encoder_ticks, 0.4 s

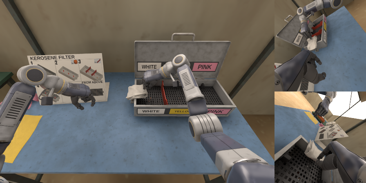R joints 6 61 -16 43 65 -88 -84, 636 -50 123, 16 25 -95, -4 97 25, 0, tips 15 38 125, 17 52 126, 7 45 63, -10 43 56, -22 42 51. L joints 61 61 -60 95 85 -90 -39, 471 235 162, 0 0 -100, -43 90 0, 17, tips 15 -24 124, 15 -70 126, 6 -44 74, -10 -40 66, -22 -39 59. Torso joints 552. Base. Head 0 45. Camera 116 1 616, 70 0 -71, 0 -100 0
2118,2745,1861,2537,2788,1048,1087,0,15,38,125,17,52,126,7,45,63,-10,43,56,-22,42,51,2737,2747,1360,3129,3018,1022,1605,17,15,-24,124,15,-70,126,6,-44,74,-10,-40,66,-22,-39,59,552,0,0,2048,2047,2561

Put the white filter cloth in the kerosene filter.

2148,2751,1868,2459,2793,1030,1027,0,18,67,112,22,24,112,7,45,63,-10,43,55,-21,42,51,2737,2747,1360,3129,3018,1022,1605,17,15,-24,124,15,-69,126,6,-44,74,-10,-40,66,-21,-39,59,552,0,0,2048,2046,2561
